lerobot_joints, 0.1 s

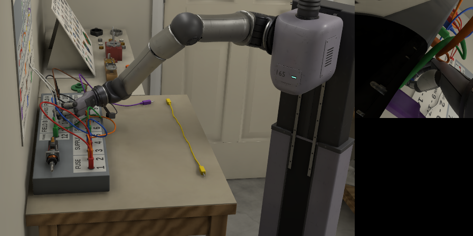R joints 104 7 -40 90 -5 63 -42, 574 -492 963, 52 -82 -24, 85 53 1, 8, tips 13 29 105, 20 50 104, 4 49 105, -9 37 47. Torso joints 816. Base. Camera 1588 753 1700, -71 -56 -42, -64 77 5
{"j1.pos": 103.9, "j2.pos": 6.8, "j3.pos": -40.0, "j4.pos": 90.3, "j5.pos": -5.0, "j6.pos": 63.3, "j7.pos": -42.1, "grip.pos": 10, "thumb_x.pos": 12.5, "thumb_y.pos": 28.9, "thumb_z.pos": 104.6, "index_x.pos": 20.1, "index_y.pos": 49.7, "index_z.pos": 104.5, "middle_x.pos": 4.4, "middle_y.pos": 49.4, "middle_z.pos": 104.7, "ring_x.pos": -8.7, "ring_y.pos": 36.7, "ring_z.pos": 46.9, "t1.pos": 816.2, "forward.pos": 0.0, "left.pos": 0.0, "turn_left.pos": 0.0}

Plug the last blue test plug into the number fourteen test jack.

{"j1.pos": 103.2, "j2.pos": 6.9, "j3.pos": -39.8, "j4.pos": 89.8, "j5.pos": -4.4, "j6.pos": 63.4, "j7.pos": -42.6, "grip.pos": 0, "thumb_x.pos": 13.8, "thumb_y.pos": 45.1, "thumb_z.pos": 99.0, "index_x.pos": 19.0, "index_y.pos": 43.3, "index_z.pos": 102.1, "middle_x.pos": 4.3, "middle_y.pos": 41.7, "middle_z.pos": 101.1, "ring_x.pos": -8.7, "ring_y.pos": 36.8, "ring_z.pos": 46.9, "t1.pos": 816.1, "forward.pos": -0.1, "left.pos": 0.1, "turn_left.pos": 0.0}
